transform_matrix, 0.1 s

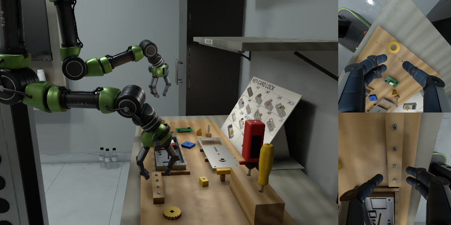R 443 -268 57, 0 0 -100, -99 -12 0, 46, tips 0 -32 146, 12 31 147, -12 31 147. L 472 357 167, -1 0 -100, 82 57 -1, 31, tips 0 25 146, 12 -23 147, -12 -23 147. Base. Camera 438 -1057 465, 5 96 -27, 100 -6 0
right matrix: 0.125 -0.992 -0.005 0.443 -0.992 -0.125 -0.002 -0.268 0.001 0.005 -1.000 0.057; gripper: 0.046; thumb: 0.000 -0.032 0.146; index: 0.012 0.031 0.147; middle: -0.012 0.031 0.147
left matrix: -0.571 0.821 -0.010 0.472 0.821 0.571 0.000 0.357 0.005 -0.008 -1.000 0.167; gripper: 0.031; thumb: 0.000 0.025 0.146; index: 0.012 -0.023 0.147; middle: -0.012 -0.023 0.147
base: 0.000 0.000 0.000

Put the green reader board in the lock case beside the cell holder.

right matrix: 0.125 -0.992 -0.003 0.443 -0.992 -0.125 -0.002 -0.268 0.002 0.003 -1.000 0.040; thumb: 0.000 -0.032 0.145; index: 0.012 0.031 0.146; middle: -0.012 0.031 0.146
left matrix: -0.571 0.821 -0.010 0.472 0.821 0.571 -0.001 0.357 0.005 -0.009 -1.000 0.167; index: 0.012 -0.024 0.147
